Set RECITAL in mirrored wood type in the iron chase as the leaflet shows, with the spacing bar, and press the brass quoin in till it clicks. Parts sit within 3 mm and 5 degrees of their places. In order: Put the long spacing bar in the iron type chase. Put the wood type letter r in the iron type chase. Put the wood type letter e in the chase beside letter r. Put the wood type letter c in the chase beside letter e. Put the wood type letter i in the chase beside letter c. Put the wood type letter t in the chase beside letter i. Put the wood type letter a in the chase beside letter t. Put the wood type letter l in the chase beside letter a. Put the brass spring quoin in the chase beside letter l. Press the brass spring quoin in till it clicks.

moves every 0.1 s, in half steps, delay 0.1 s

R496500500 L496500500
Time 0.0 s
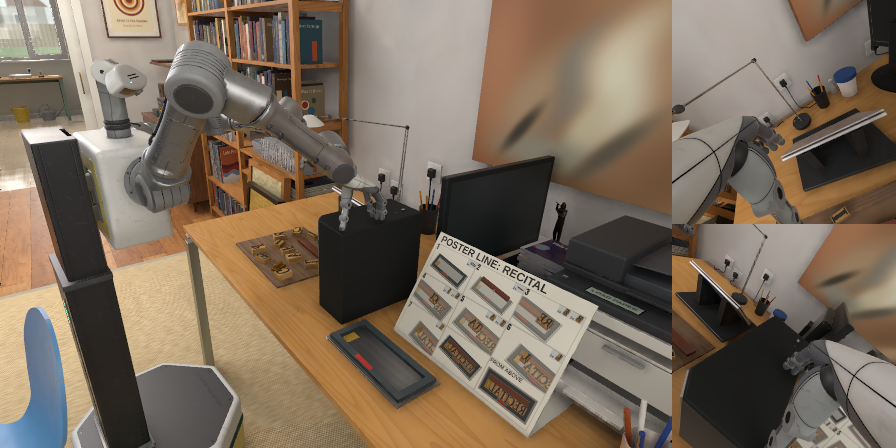C524 R516612515500600500578500563104t509490633i525612635m507613635r489613631e439519451 L483609642500600500422500437103t509510633i525388635m507387635r489387631e386576670

R496498500 L496498500
R496488500e502488502 L498490500e502486496
R496478500e504476502 L498478502e502474496
R496466500e504464502 L496466502e502464498
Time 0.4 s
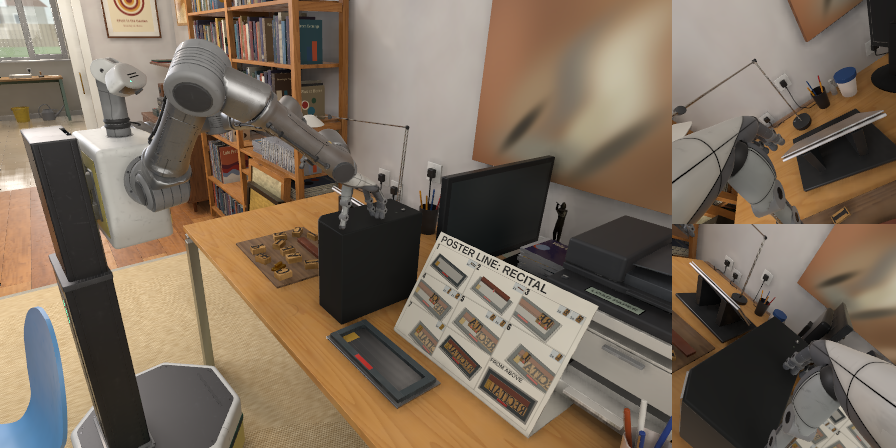C524 R516609515500600500578500563104t509490633i525612635m507613635r489613631e439516451 L483607642500600500422500437103t509510633i525388635m507387635r489387631e386573670

R496458500e502458502 L496460500e502458498
R496450500e500454504 L496450500e504450497
R496448500e498454504 L496448500e504448497
R498454500e500458502 L496454500e502452496
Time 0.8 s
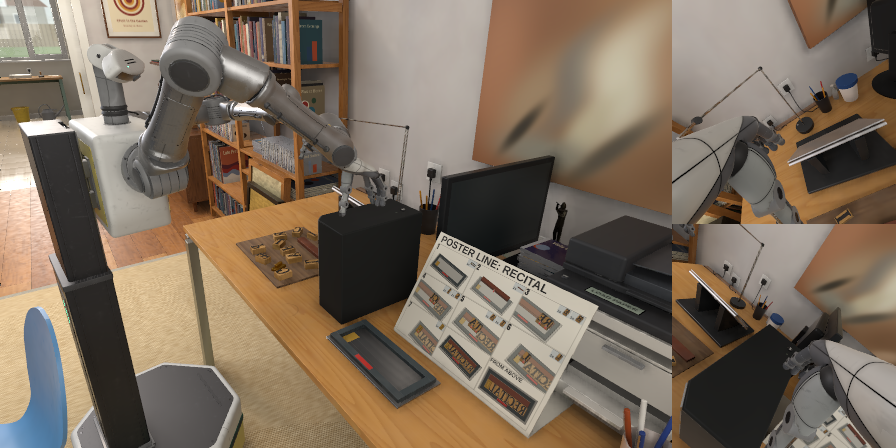C524 R516600515500600500578500563104t509490633i525612635m507613635r489613631e438509451 L483598642500600500422500437103t509510633i525388635m507387635r489387631e386566670

R498458500e502460502 L498460500e504458497
R496462502e504460502 L498462502e504460497
R496462502e504458502 L496462502e502458498
R496460500e504458502 L496460500e502454498
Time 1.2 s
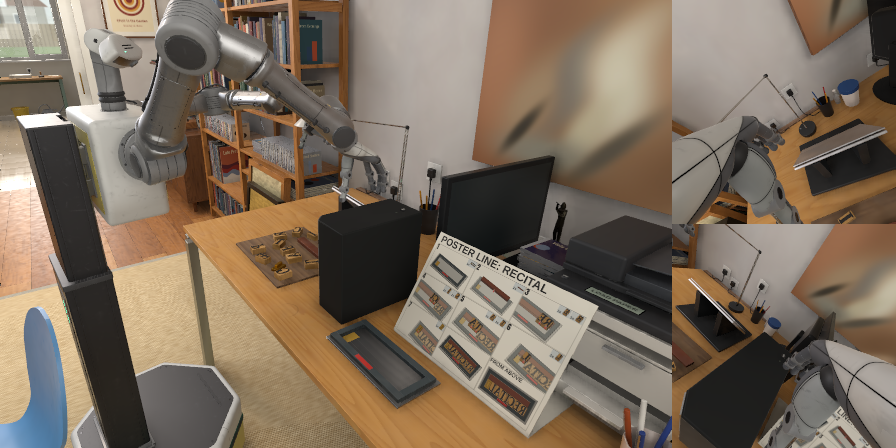C524 R516591516500600500578500563104t509490633i525612635m507613635r489613631e438500451 L483589642500600500422500437103t509510633i525388635m507387635r489387631e386557670

R496456500e502458502 L496456500e504454497
R496458500e502458502 L496458500e504456497
R496460500e504458502 L496460500e502456496
R496460500e504458502 L498462500e502456496
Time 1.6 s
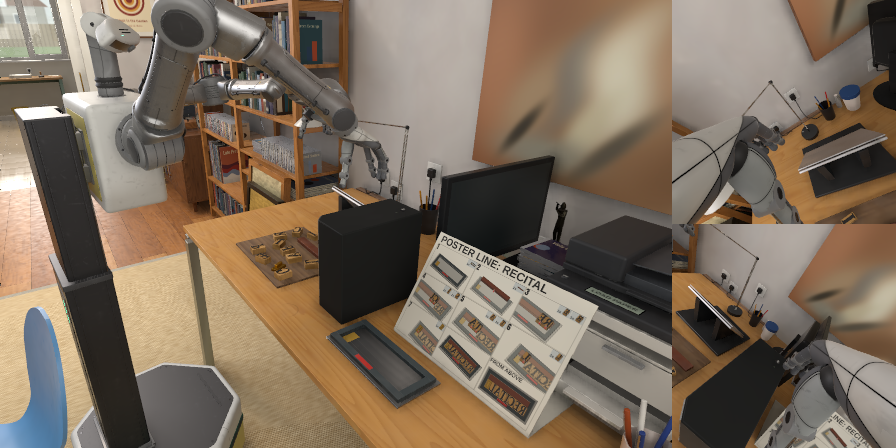C524 R516581515500600500578500563104t509490633i525612635m507613635r489613631e438489451 L483578642500600500422500437103t509510633i525388635m507387635r489387631e386546670

R496458500e504458502 L498460502e502456496
R496458500e504458502 L496458502e502454496
R496458500e504458502 L496456500e502454498
R496456500e504458502 L496458500e502454496
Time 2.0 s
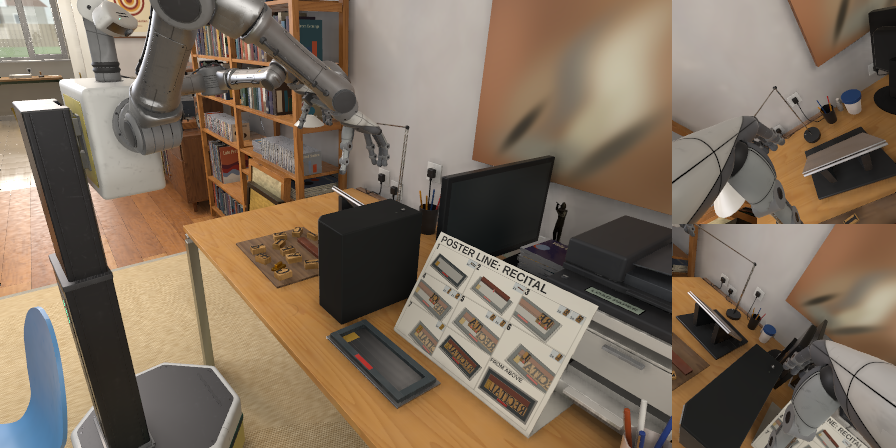C524 R516572515500600500578500563104t509490633i525612635m507613635r489613631e438480451 L483569642500600500422500437103t509510633i525388635m507387635r489387631e386536670

R496456500e503456504 L496458500e502454496
R496460500e505458505 L496460500e502456498
R496468500e508460503 L496466502e502460498
R496478502e510470501 L496478502e502468498
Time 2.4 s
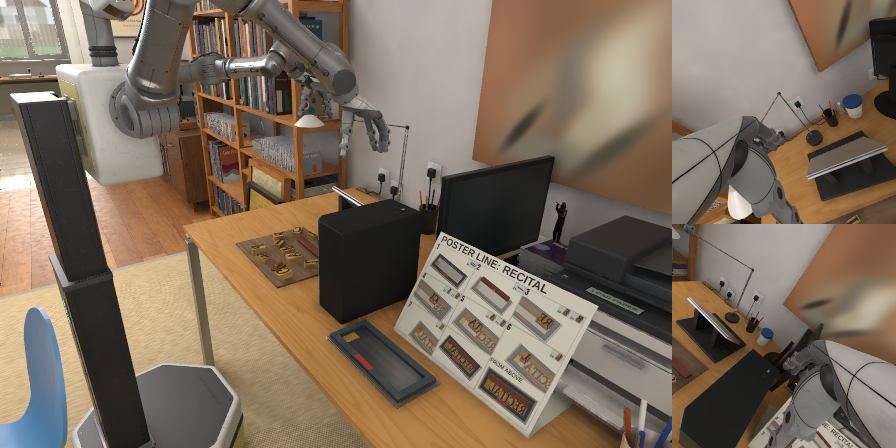C524 R516564515500600500578500563104t509490633i525612635m507613635r489613631e438473451 L483562642500600500422500437103t509510633i525388635m507387635r489387631e386529670

R496488502e508484503 L496490500
hold
R498498500
hold
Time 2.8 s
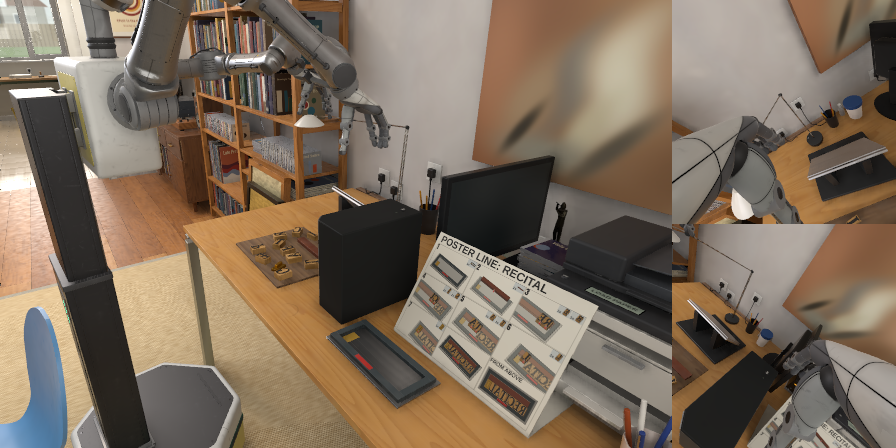C524 R516562515500600500578500563104t509490633i525612635m507613635r489613631e439469451 L483560642500600500422500437103t509510633i525388635m507387635r489387631e385526670

L496498502
hold
B500498497
B500494490
L498500498 B501492487
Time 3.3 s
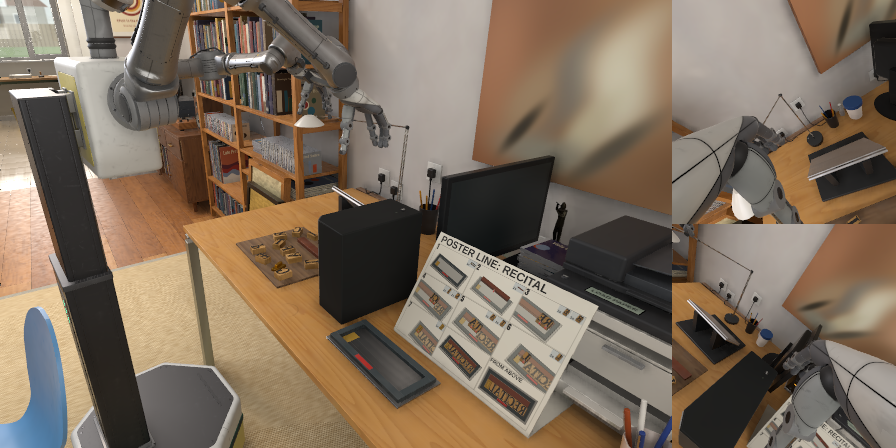C524 R516562515500600500578500563104t509490633i525612635m507613635r489613631e439469450 L483560642500600500422500437103t509510633i525388635m507387635r489387631e386526670

R499502494
B500498497
B500498498
B500497496
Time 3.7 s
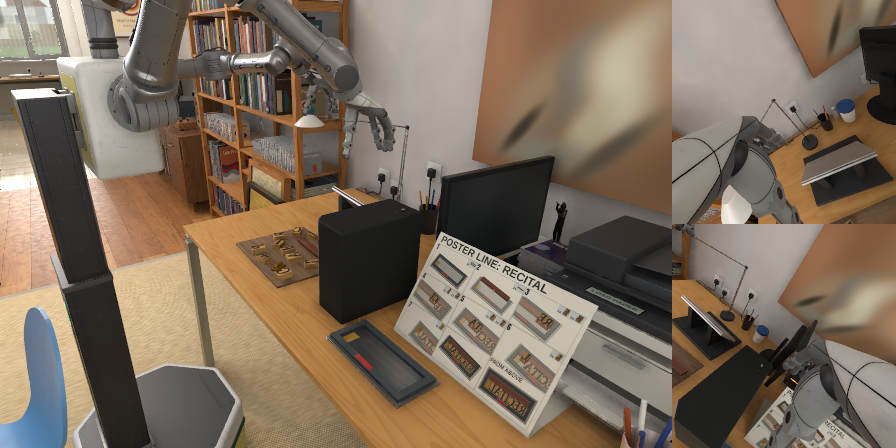C524 R517562508500600500579500561104t509490633i525612635m507613635r489613631e438469446 L488560635499600500421500439103t509510633i525388635m507387635r489387631e391526667

B500497495
B500496493
B501494491
B501493490
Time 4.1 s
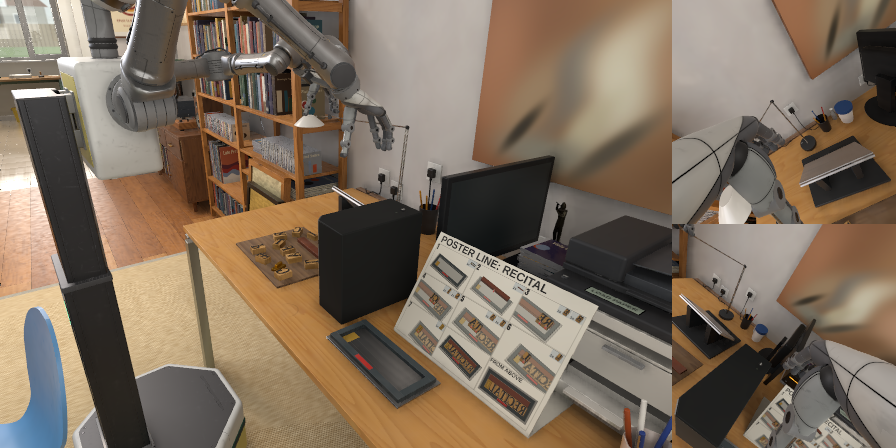C524 R517562505500600500580500559104t509490633i525612635m507613635r489613631e438469442 L490559632500600500420500441103t509510633i525388635m507387635r489387631e395525664

B500493489
B500492487
B501491486
B501491486
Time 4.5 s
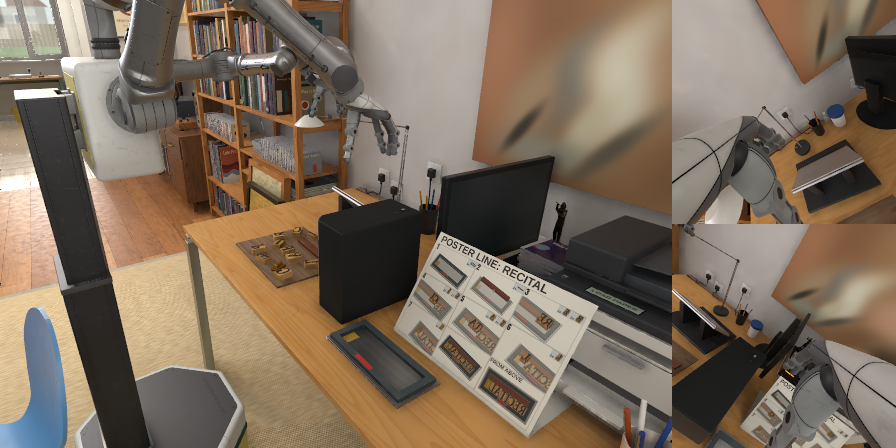C524 R518562497500600500582500557104t509490633i525612635m507613635r489613631e436469438 L495560626500600500418500443103t509510633i525388635m507387635r489387631e400526661

B500491485
B500490484
B501489483
B501489483
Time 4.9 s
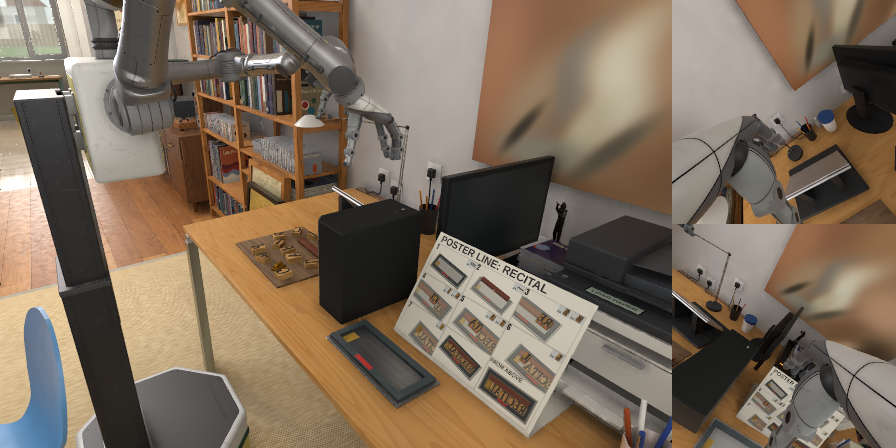C524 R519562485500600500585500553104t509490633i525612635m507613635r489613631e434469429 L503559614500600500415500447103t509510633i525388635m507387635r489387631e411525654

B501489483
B501489483
B501489483
B500489484
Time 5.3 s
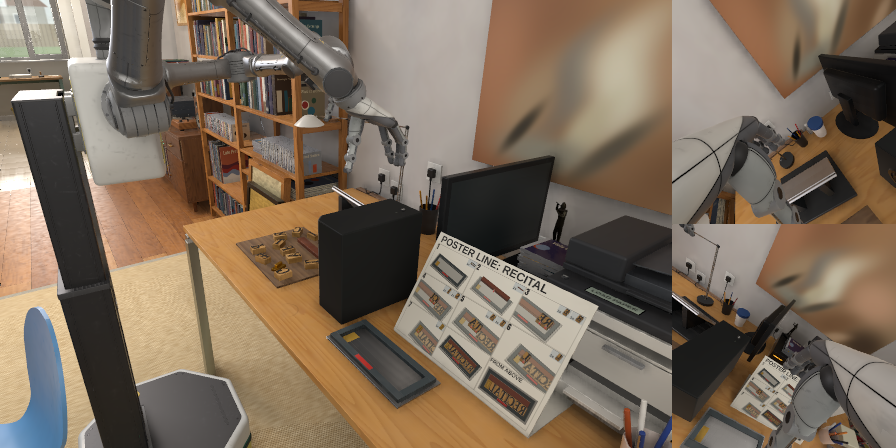C524 R519562474500600500587500549104t509490633i525612635m507613635r489613631e432469423 L509559604500600500413500451103t509510633i525388635m507387635r489387631e418525649

B500490484
B501491485
B501491485
B501491486
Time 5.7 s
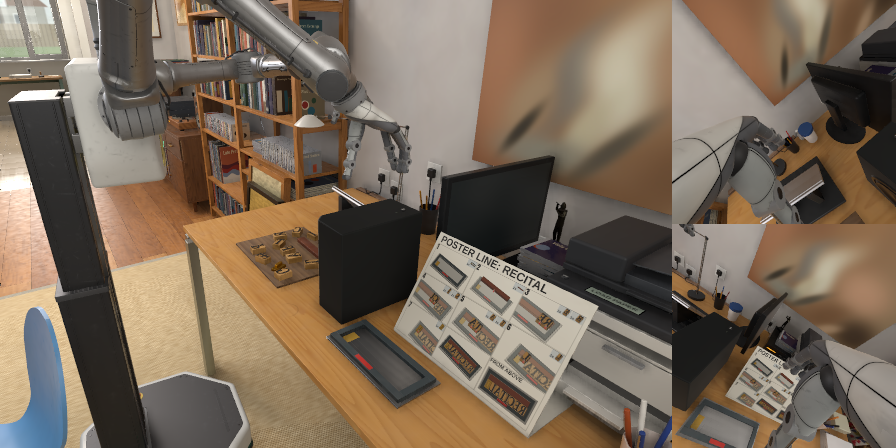C524 R519562462500600500590500545104t509490633i525612635m507613635r489613631e430469416 L514559592500600500410500455103t509510633i525388635m507387635r489387631e426525642

B501492488
B500493489
B500493490
B500494491
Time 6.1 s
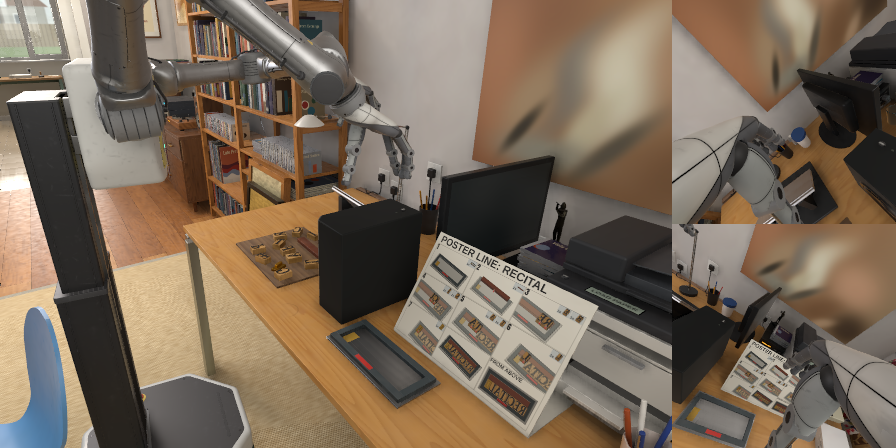C524 R519562453500600500591500541104t509490633i525612635m507613635r489613631e427469410 L519560584500600500409500459103t509510633i525388635m507387635r489387631e432525636

B500495493
B500497494
B501498496
B501499497
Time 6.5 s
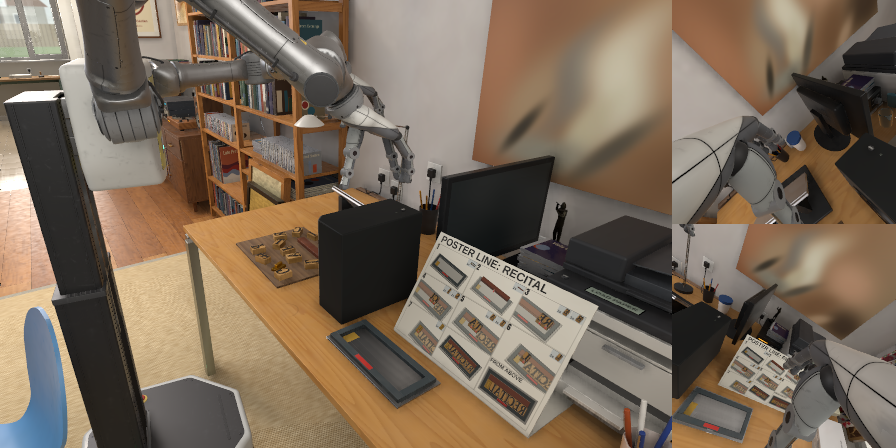C524 R518562447500600500592500539104t509490633i525612635m507613635r489613631e426469406 L521559578500600500408500461103t509510633i525388635m507387635r489387631e435525632

hold
hold
B500499500
B500498499
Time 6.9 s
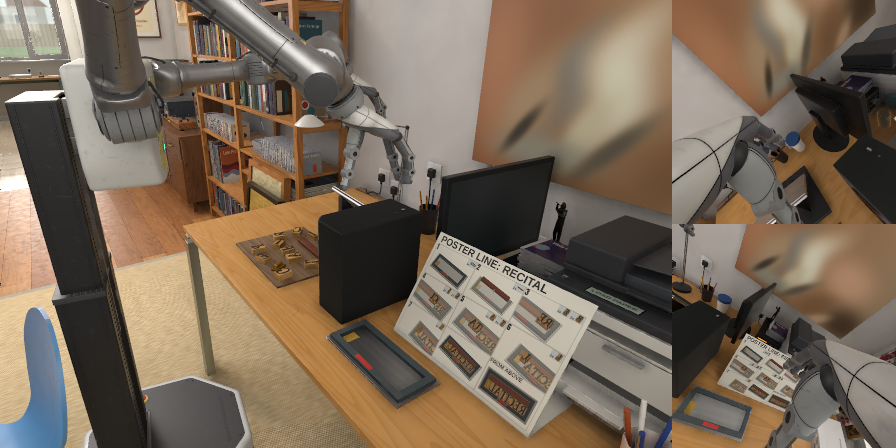C524 R518562446500600500592500539104t509490633i525612635m507613635r489613631e426469406 L522560577500600500408500461103t509510633i525388635m507387635r489387631e436526632

B500498498
B500499497
B500498497
B500497496
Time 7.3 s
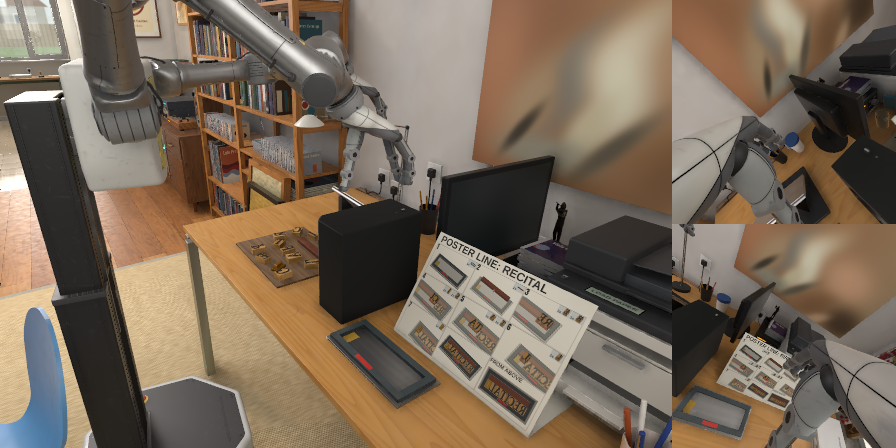C524 R518562445500600500592500538104t509490633i525612635m507613635r489613631e425469405 L523559575500600500408500462103t509510633i525388635m507387635r489387631e437525630

B500497496
B500497495
B500497495
B500497494
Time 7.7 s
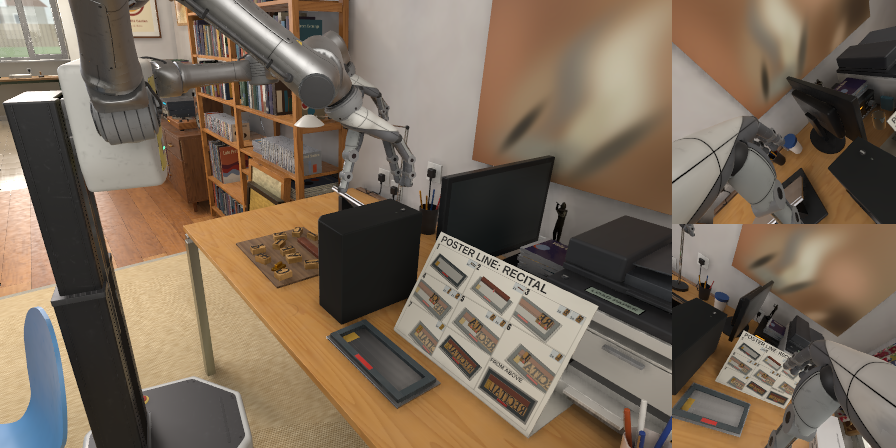C524 R517562441500600500593500537104t509490633i525612635m507613635r489613631e424469402 L524559572500600500407500463103t509510633i525388635m507387635r489387631e440525628

B500496494
B501496493
B501496493
B500495493
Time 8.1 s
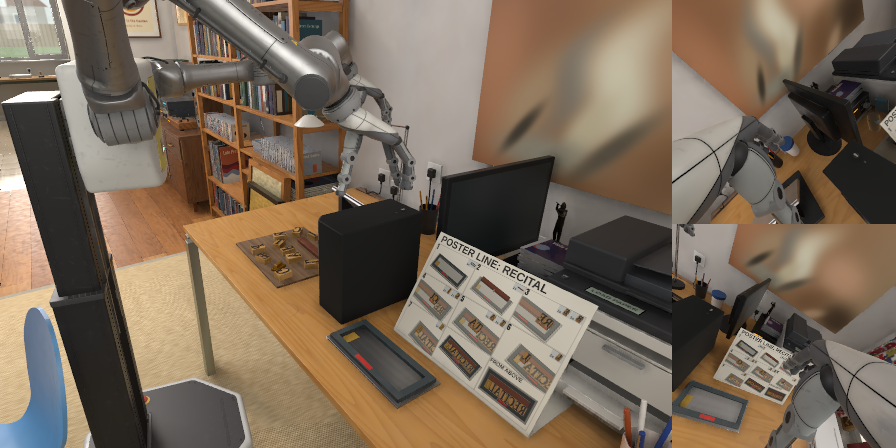C524 R516562437500600500594500535104t509490633i525612635m507613635r489613631e423469400 L525559568500600500406500465103t509510633i525388635m507387635r489387631e442525625

B500495493
B501495492
B501495492
B500494492
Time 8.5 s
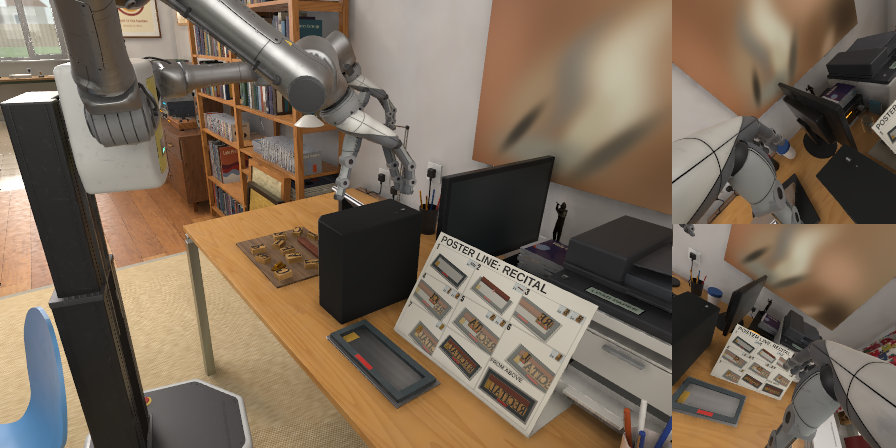C524 R515562431500600500594500533104t509490633i525612635m507613635r489613631e421469396 L528559561500600500406500467103t509510633i525388635m507387635r489387631e446525621

B500494491
B500495491
B500495491
B500494491
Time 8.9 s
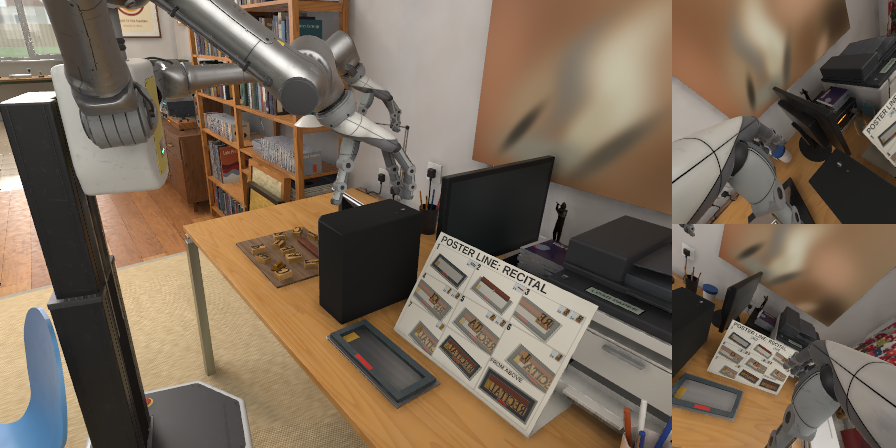C524 R515562426500600500595500531104t509490633i525612635m507613635r489613631e419469393 L530559556500600500405500469103t509510633i525388635m507387635r489387631e449525617

B501494492
B500502503
hold
hold
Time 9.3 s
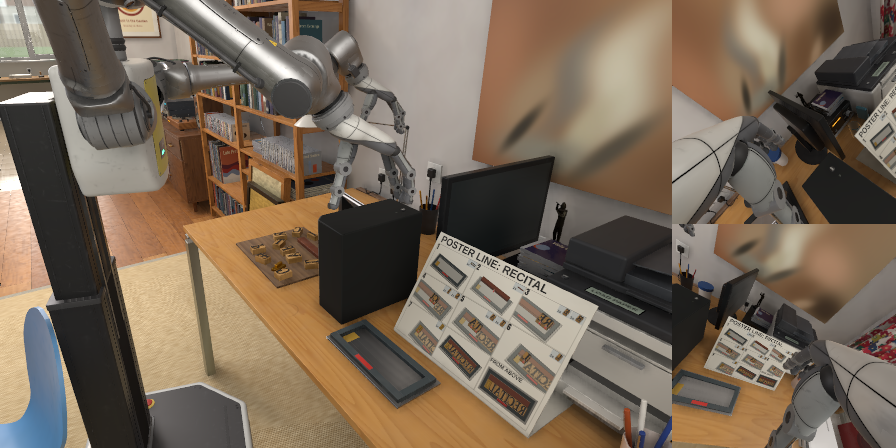C524 R514562422500600500596500529104t509490633i525612635m507613635r489613631e418469391 L531560551500600500404500471103t509510633i525388635m507387635r489387631e451525615

hold
hold
hold
hold
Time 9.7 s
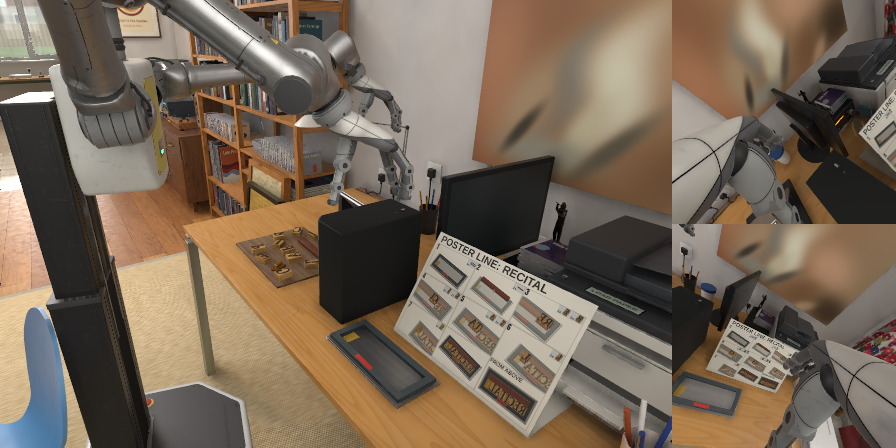C524 R514561424500600500595500530104t509490633i525612635m507613635r489613631e418469392 L530559554500600500405500470103t509510633i525388635m507387635r489387631e450525616

hold
hold
hold
hold
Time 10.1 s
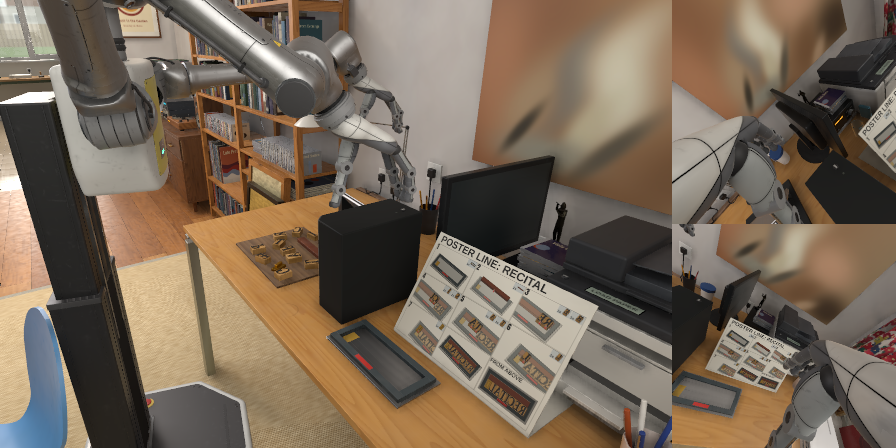C524 R514562424500600500595500530104t509490633i525612635m507613635r489613631e418469392 L530559554500600500405500470103t509510633i525388635m507387635r489387631e450525616

hold
hold
hold
hold
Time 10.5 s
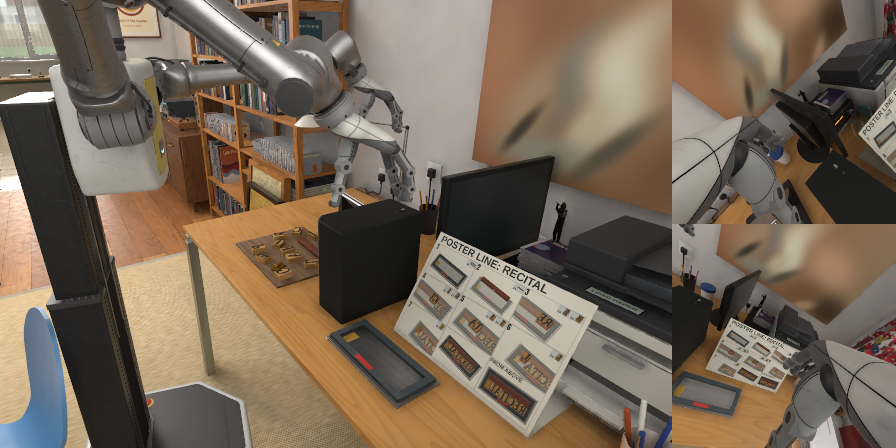C524 R514562424500600500595500530104t509490633i525612635m507613635r489613631e419469392 L530559553500600500405500470103t509510633i525388635m507387635r489387631e450525616

B500500501
B500502504
B500505507
B499506508
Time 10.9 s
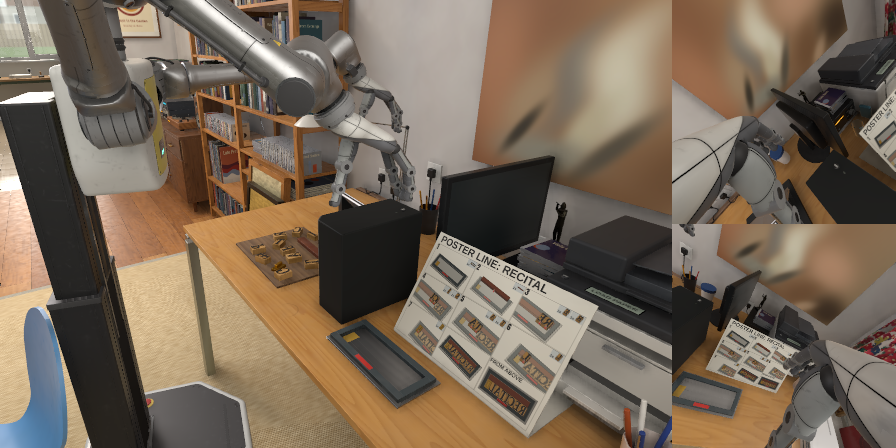C524 R514562425500600500595500531104t509490633i525612635m507613635r489613631e420469394 L530559555500600500405500469103t509510633i525388635m507387635r489387631e449525618

B499504506
B501498497 E494499
E473498
E441495
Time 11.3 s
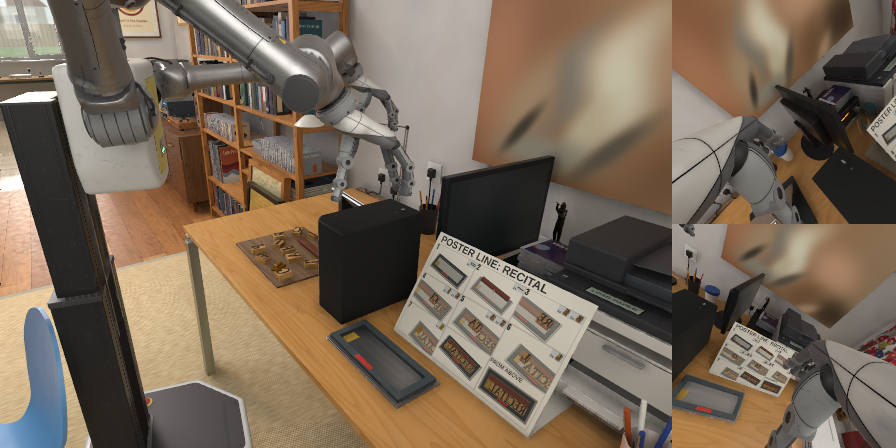C524 R514561428500600499595500531104t509490633i525612635m507613635r489613631e420469394 L529559558500600499405500469103t509510633i525388635m507387635r489387631e449525618

E406492
E379490
E365489
E366489
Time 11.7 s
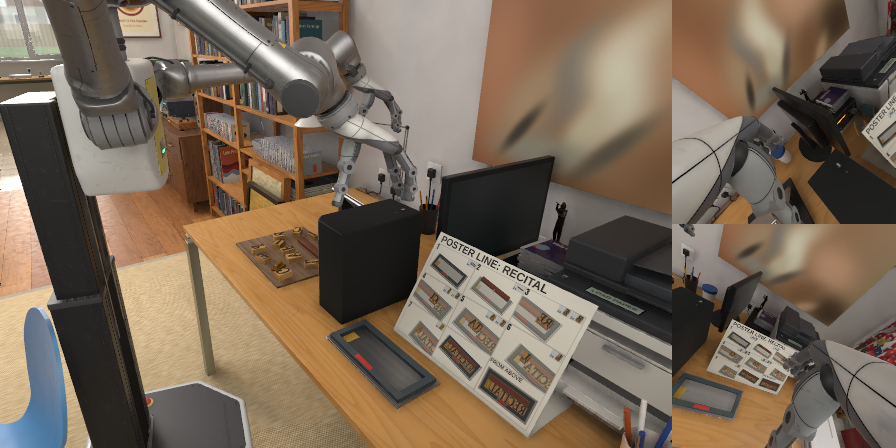C524 R515562426500600500595500531104t509490633i525612635m507613635r489613631e420469394 L530559556500600500405500469103t509510633i525388635m507387635r489387631e449525618

E383490
E413493
E449496
hold
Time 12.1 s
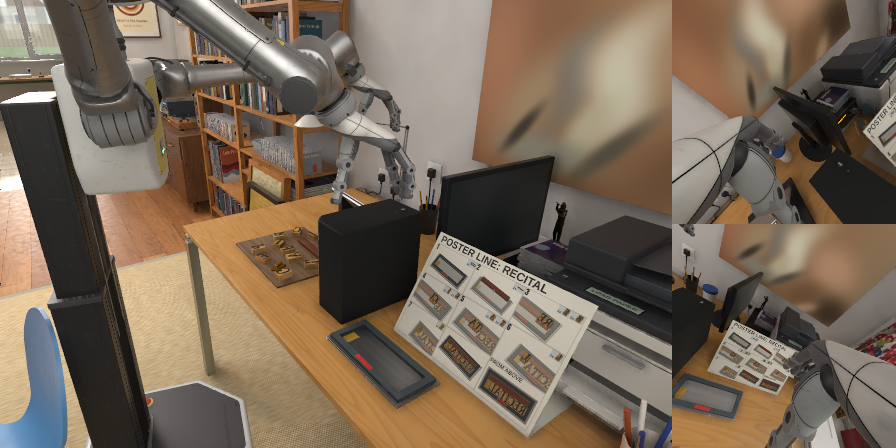C524 R515562427500600500595500531104t509490633i525612635m507613635r489613631e420469394 L530559556500600500405500469103t509510633i525388635m507387635r489387631e449525618

hold
hold
hold
hold
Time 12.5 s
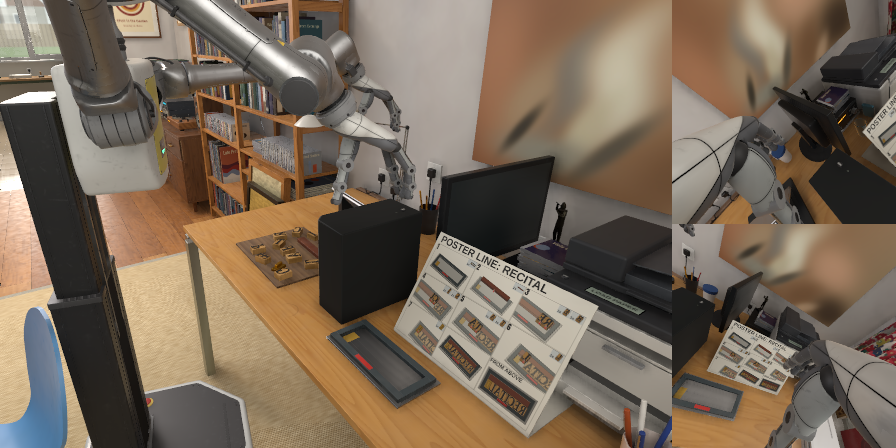C524 R515561427500600500595500531104t509490633i525612635m507613635r489613631e420469394 L529559557500600500405500469103t509510633i525388635m507387635r489387631e449526618

hold
R484508496497500507500
R471514492496500516500
R456518491493500523500
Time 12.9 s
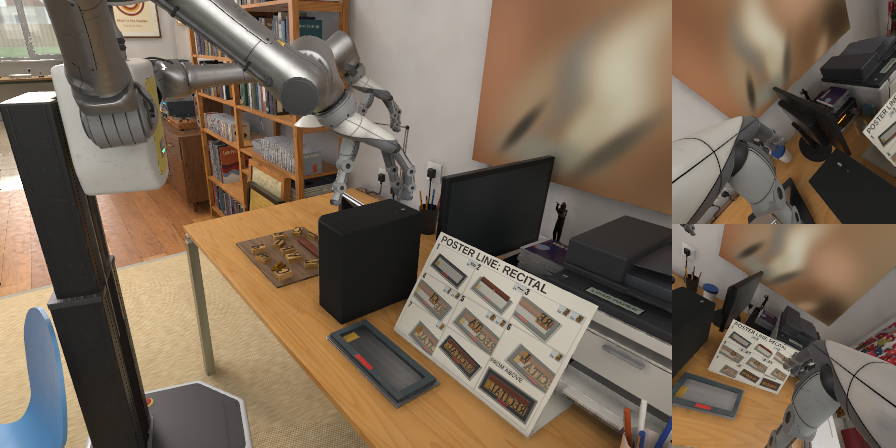C524 R514562426498600499595502531104t509490633i525612635m507613635r489613631e420468395 L530559556500600500405500469103t509510633i525388635m507387635r489387631e449525618

R445520486491500529500
R438520483489500532500
R435518480488500534500
R433514479488500536500
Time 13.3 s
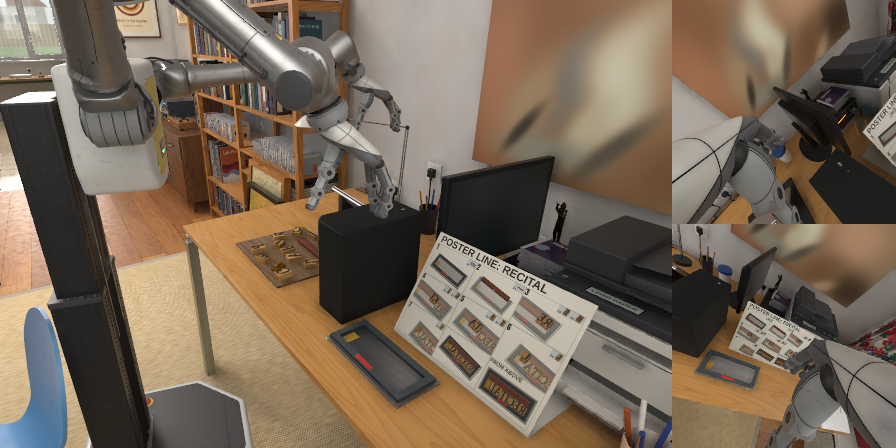C524 R501567422475597492592526530104t509490633i525612635m507613635r489613631e421463402 L529559557500600500405500469103t509510633i525388635m507387635r489387631e449525618

R433510479488500536500e516482535
R431504478488500536500e514488525
R430500480488500536500e511494515
R430494480487500538500e510498508
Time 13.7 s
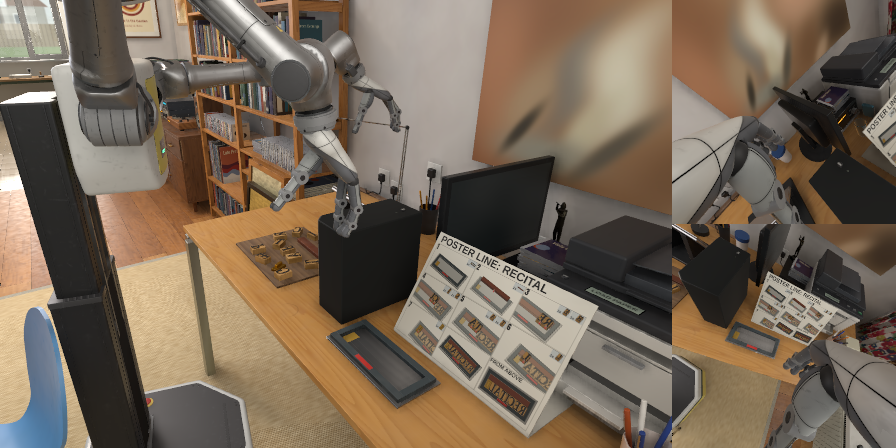C524 R486568417451586484582551526104t509490633i525612635m507613635r489613631e423459407 L530559557500600500405500469103t509510633i525388635m507387635r489387631e449525618

R433490479487500536500e509502504
R439486480488500534500e507502503
R448486485491500529500e507502503
R459488490493500523500e507500503
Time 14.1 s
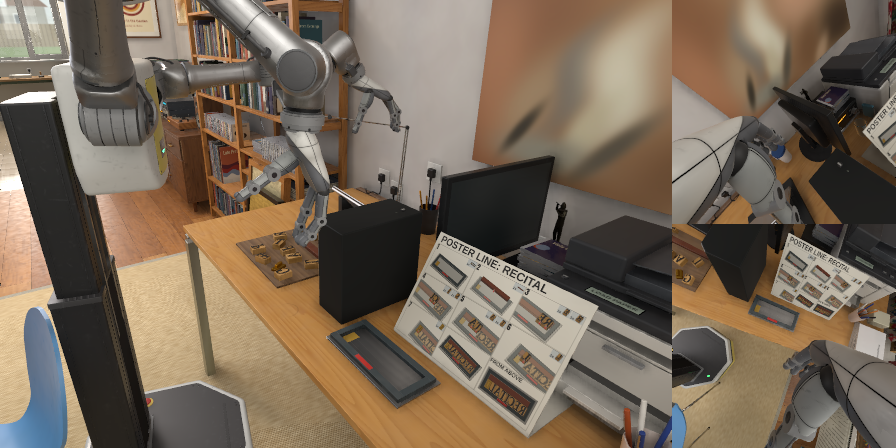C524 R473566413433572479568570522104t509490633i525612635m507613635r489613631e423460407 L529559557500600500405500469103t509510633i525388635m507387635r489387631e449526618

R471490492495500517500e508502501
R482494497e505506493
R491498501498500504500e502508490
Re503506493
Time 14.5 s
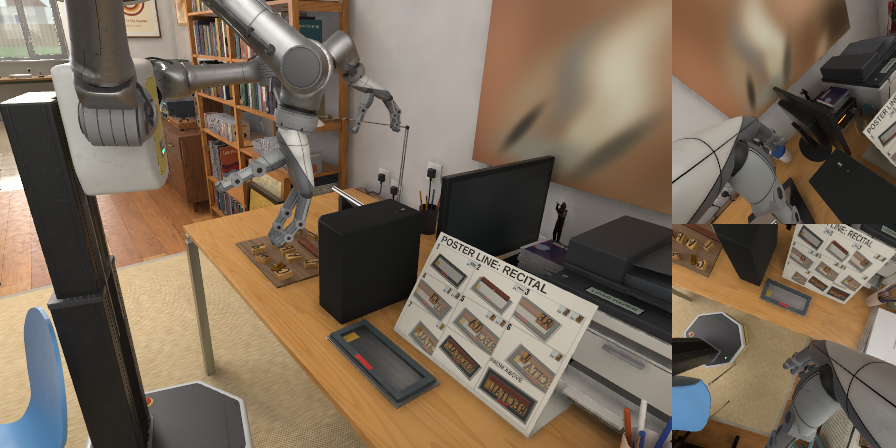C524 R466563411425562476559579519104t509490633i525612635m507613635r489613631e423460407 L530559557500600500405500469103t509510633i525388635m507387635r489387631e449526618

hold
hold
hold
hold
R492500503
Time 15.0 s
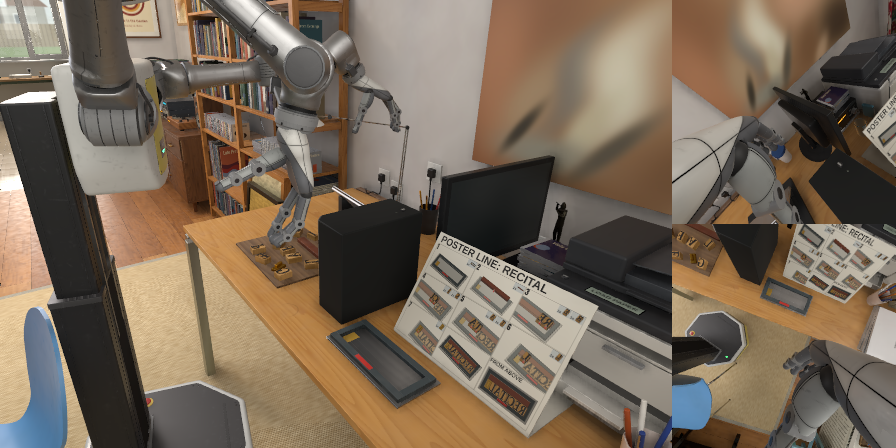C524 R466563411425561476558579519104t509490633i525612635m507613635r489613631e423461406 L530559557500600500405500469103t509510633i525388635m507387635r489387631e449525618

hold
hold
hold
R497498501 L497496501
R497486501e504486502 L497486501e502482494
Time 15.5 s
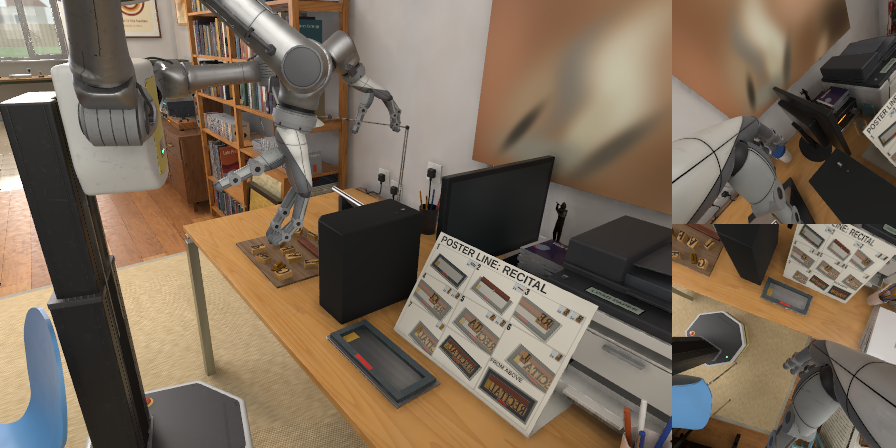C524 R466563411425561476558579519104t509490633i525612635m507613635r489613631e422460406 L529559557500600500405500469103t509510633i525388635m507387635r489387631e449525618

R496470500e506470500 L496472500e502466496
R495464502e506462500 L495464502e502460496
R495472502e506470500 L495470502e502468496
R497486503e506486500 Le502482494
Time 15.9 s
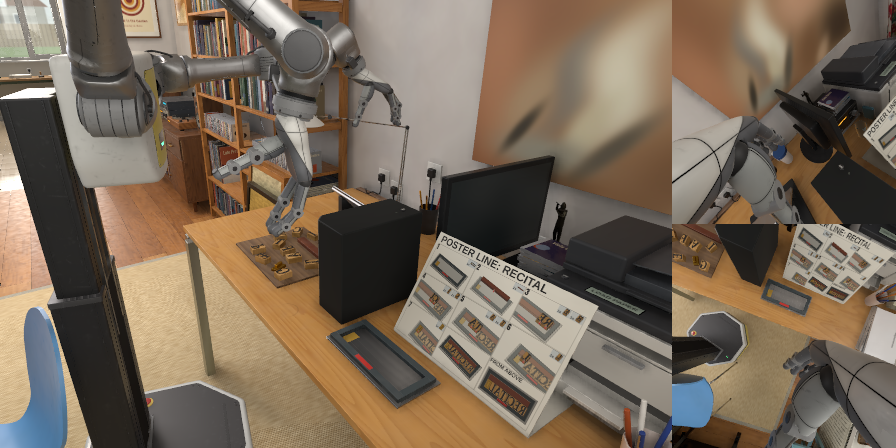C524 R466557411425561476558579519104t509490633i525612635m507613635r489613631e423453406 L529553557500600500405500469103t509510633i525388635m507387635r489387631e449519618

L497498501
hold
hold
hold
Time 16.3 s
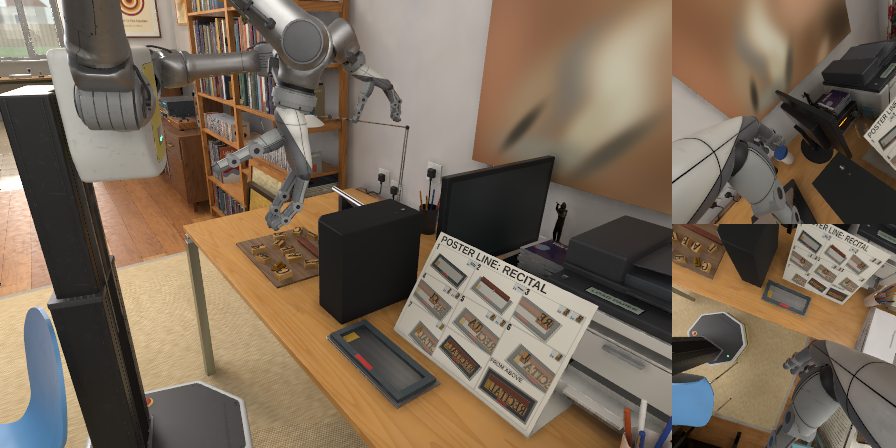C524 R466556411425561476558579519104t509490633i525612635m507613635r489613631e423453406 L530552556500600500405500469103t509510633i525388635m507387635r489387631e449518618

hold
B504497500
B512491500
B522483500
